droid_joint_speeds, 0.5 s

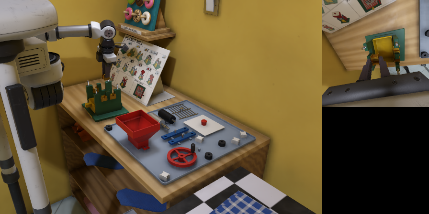R joints -87 104 84 114 90 95 -17, 639 265 189, 5 26 -96, -17 -95 -27, 21. Torso joints 627. Base. Camera -77 -887 693, 61 65 -46, 73 -68 1

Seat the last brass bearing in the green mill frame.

[-0.03, -0.06, 0.09, -0.15, 0.11, -0.09, 0.23, 1.00, 0.000, 0.000, 0.000, 0.000]
